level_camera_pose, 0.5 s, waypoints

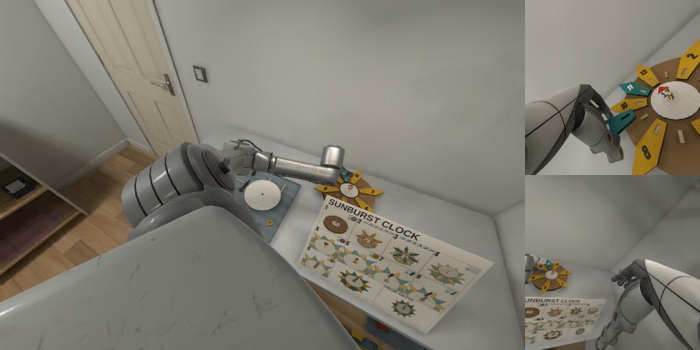R 336 155 128, 0 100 0, 85 0 52, 104, tips 9 -10 133, 25 112 135, 7 113 135, -11 113 131. L 300 694 590, -9 99 5, -52 -1 -86, 18, tips 16 -26 122, 18 -73 123, 7 -48 69, -11 -46 61. Base. Head 59 50. Camera 1619, 0 76 64, 100 0 0
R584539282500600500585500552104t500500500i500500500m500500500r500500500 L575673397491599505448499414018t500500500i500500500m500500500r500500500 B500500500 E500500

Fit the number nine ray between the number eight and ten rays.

L582679396492599506440500420003t500496499i501505498
